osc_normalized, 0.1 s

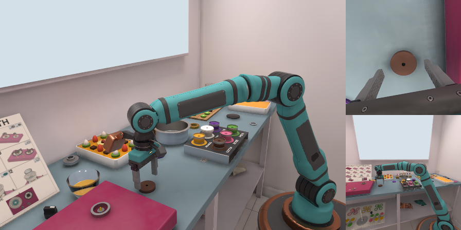R 390 767 41, 0 0 -100, -26 96 0, 85. Base. Camera -202 1181 524, 69 -64 -33, -68 -73 -2

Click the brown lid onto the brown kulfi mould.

[0.000, 0.000, 0.000, -0.004, 0.000, -0.003, -0.54, 0.000, 0.000, 0.000]
